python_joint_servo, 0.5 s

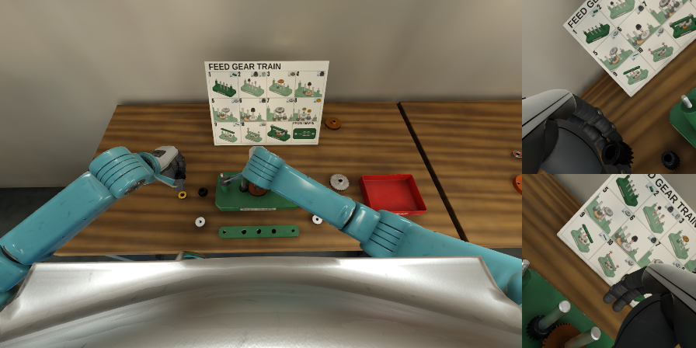R joints 27 6 -59 96 -6 -86 60, 414 5 136, -1 -1 -100, 100 0 -1, 75, tips 15 2 124, 24 91 125, 6 92 126. L joints 10 44 -35 128 14 -79 50, 381 224 183, 0 0 -100, -100 -1 0, 21, tips 15 -27 124, 24 -64 125, 6 -63 125. Torso joints 516. Base. Camera 86 -1 696, 50 -1 -87, -1 -100 0
right.servo_j([0.471, 0.108, -1.036, 1.682, -0.107, -1.499, 1.040])
right.gripper.move(0.075)
right.move_thumb(0.015, 0.002, 0.124)
right.move_index(0.024, 0.091, 0.125)
right.move_middle(0.006, 0.092, 0.126)
left.servo_j([0.179, 0.772, -0.611, 2.231, 0.241, -1.379, 0.880])
left.gripper.move(0.021)
left.move_thumb(0.015, -0.027, 0.124)
left.move_index(0.024, -0.064, 0.125)
left.move_middle(0.006, -0.063, 0.125)
torso.move(0.516)
base.move(0.000, 0.000, 0.000)

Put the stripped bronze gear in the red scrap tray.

right.servo_j([0.430, 0.101, -1.084, 1.477, -0.162, -1.285, 1.125])
right.move_index(0.024, 0.090, 0.125)
left.servo_j([0.181, 0.775, -0.608, 2.232, 0.244, -1.381, 0.879])
left.gripper.move(0.006)
left.move_thumb(0.017, -0.044, 0.119)
left.move_index(0.022, -0.052, 0.122)
left.move_middle(0.005, -0.056, 0.122)
